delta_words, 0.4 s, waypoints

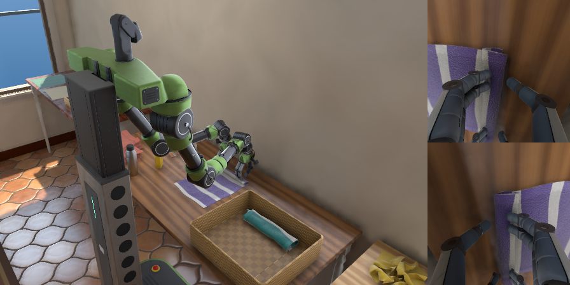R 170 1088 1605, -14 98 -12, -75 -19 -64, 27, tips 0 -23 146, 12 21 147, -12 21 146. L 68 1089 1725, -15 98 -12, 74 19 64, 27, tips 0 23 145, 12 -21 147, -12 -21 147. Base. Camera 1920, 0 48 88, 100 -1 0

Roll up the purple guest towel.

R right 2 down 10 tipaway 0 open 1t500500500i500500500m500500501 L down 12 tipaway 0 open 1t500500500i500500500m500500500 B500500500
